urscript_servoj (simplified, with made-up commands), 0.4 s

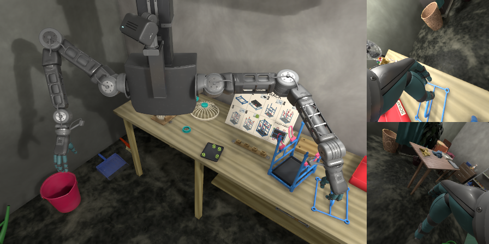R joints 20 134 -67 144 1 -12 105, 288 -446 209, 0 0 -100, 100 0 0, 96, tips 15 -12 123, 21 106 124, 4 106 125, -13 107 122. L joints 42 97 -63 81 83 -52 12, 388 734 182, -33 6 -94, -87 -41 27, 28, tips 15 -25 125, 24 -69 125, 6 -68 125, -10 -40 66. Torso joints 419. Base. Camera 1037 191 1078, -77 -7 -63, -7 100 -3
right: servoj([0.3508, 2.3402, -1.1661, 2.5048, 0.0155, -0.2054, 1.8332])
right: rq_move(0)
right: set_thumb([0.015, -0.012, 0.123])
right: set_index([0.021, 0.106, 0.124])
right: set_middle([0.004, 0.106, 0.125])
right: set_ring([-0.013, 0.107, 0.122])
left: servoj([0.7407, 1.6876, -1.1022, 1.4141, 1.4492, -0.9037, 0.2128])
left: rq_move(180)
left: set_thumb([0.015, -0.025, 0.125])
left: set_index([0.024, -0.069, 0.125])
left: set_middle([0.006, -0.068, 0.125])
left: set_ring([-0.010, -0.040, 0.066])
set_torso([0.419])
set_base([0.000, 0.000, 0.0000])

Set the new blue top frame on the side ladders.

left: servoj([0.7121, 1.6508, -1.1342, 1.2336, 1.5400, -0.9149, 0.3306])
left: set_index([0.024, -0.068, 0.126])
left: set_middle([0.007, -0.068, 0.125])
set_base([0.000, 0.000, 0.0001])
